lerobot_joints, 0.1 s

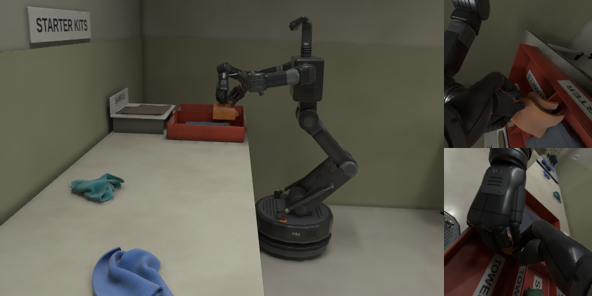R joints 71 21 -61 84 89 -78 -37, 485 8 145, 0 1 -100, -5 100 1, 0, tips 12 35 125, 22 49 125, 4 51 127, -13 48 122, -28 49 109. L joints 86 38 -95 125 43 -51 4, 434 10 136, 58 4 -81, -6 100 1, 4, tips 14 -34 126, 21 -51 126, 4 -54 127, -13 -49 122, -28 -49 110. Torso joints 282. Base. Camera 319 2493 602, 7 -95 -29, -100 -8 4
{"right_j1.pos": 71.4, "right_j2.pos": 20.6, "right_j3.pos": -60.8, "right_j4.pos": 83.9, "right_j5.pos": 89.4, "right_j6.pos": -77.8, "right_j7.pos": -37.3, "right_grip.pos": 0, "right_thumb_x.pos": 11.6, "right_thumb_y.pos": 35.4, "right_thumb_z.pos": 124.5, "right_index_x.pos": 21.6, "right_index_y.pos": 48.9, "right_index_z.pos": 125.2, "right_middle_x.pos": 3.6, "right_middle_y.pos": 51.5, "right_middle_z.pos": 127.3, "right_ring_x.pos": -12.7, "right_ring_y.pos": 47.6, "right_ring_z.pos": 122.0, "right_little_x.pos": -28.0, "right_little_y.pos": 49.0, "right_little_z.pos": 109.4, "left_j1.pos": 86.4, "left_j2.pos": 37.7, "left_j3.pos": -94.7, "left_j4.pos": 124.9, "left_j5.pos": 42.6, "left_j6.pos": -50.6, "left_j7.pos": 3.9, "left_grip.pos": 4, "left_thumb_x.pos": 14.3, "left_thumb_y.pos": -33.9, "left_thumb_z.pos": 125.6, "left_index_x.pos": 21.3, "left_index_y.pos": -50.8, "left_index_z.pos": 125.8, "left_middle_x.pos": 4.0, "left_middle_y.pos": -54.2, "left_middle_z.pos": 127.4, "left_ring_x.pos": -13.2, "left_ring_y.pos": -49.0, "left_ring_z.pos": 122.3, "left_little_x.pos": -27.7, "left_little_y.pos": -48.8, "left_little_z.pos": 109.6, "t1.pos": 282.4, "forward.pos": 0.0, "left.pos": 0.0, "turn_left.pos": 0.0}

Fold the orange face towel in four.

{"right_j1.pos": 69.2, "right_j2.pos": 23.2, "right_j3.pos": -60.6, "right_j4.pos": 84.3, "right_j5.pos": 89.5, "right_j6.pos": -77.3, "right_j7.pos": -40.1, "right_grip.pos": 0, "right_thumb_x.pos": 16.5, "right_thumb_y.pos": 51.8, "right_thumb_z.pos": 119.5, "right_index_x.pos": 20.0, "right_index_y.pos": 39.3, "right_index_z.pos": 121.6, "right_middle_x.pos": 4.5, "right_middle_y.pos": 43.6, "right_middle_z.pos": 123.1, "right_ring_x.pos": -12.6, "right_ring_y.pos": 48.2, "right_ring_z.pos": 121.8, "right_little_x.pos": -27.9, "right_little_y.pos": 49.2, "right_little_z.pos": 109.3, "left_j1.pos": 83.8, "left_j2.pos": 34.0, "left_j3.pos": -94.9, "left_j4.pos": 122.2, "left_j5.pos": 39.7, "left_j6.pos": -51.0, "left_j7.pos": 5.5, "left_grip.pos": 0, "left_thumb_x.pos": 16.3, "left_thumb_y.pos": -55.1, "left_thumb_z.pos": 118.6, "left_index_x.pos": 20.1, "left_index_y.pos": -40.8, "left_index_z.pos": 121.8, "left_middle_x.pos": 4.5, "left_middle_y.pos": -45.5, "left_middle_z.pos": 123.2, "left_ring_x.pos": -12.7, "left_ring_y.pos": -47.6, "left_ring_z.pos": 121.7, "left_little_x.pos": -27.7, "left_little_y.pos": -49.2, "left_little_z.pos": 109.6, "t1.pos": 282.4, "forward.pos": 0.0, "left.pos": -0.1, "turn_left.pos": 0.0}
